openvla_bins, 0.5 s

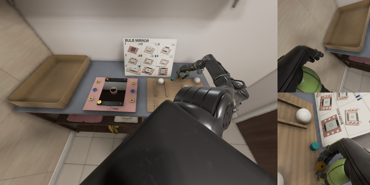R 360 -132 789, 0 57 82, -83 -46 32, 20, tips 15 28 124, 24 62 125, 6 63 125, -10 41 58, -21 41 52. L -489 63 161, 0 57 82, 70 59 -41, 96, tips 15 12 123, 21 -106 124, 4 -106 125, -13 -107 122, -28 -104 102. Base. Head -44 55. Camera 619, 0 -57 -82

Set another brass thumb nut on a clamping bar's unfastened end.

51 110 101 128 96 85 13 128 129 128 127 127 128 128 126 128 128 129 127 128 129 127 128 128 128 128 128 128 255 128 128 128 128 128 128 128 128 128 128 128 128 128 128 128 128 128 128 128 128
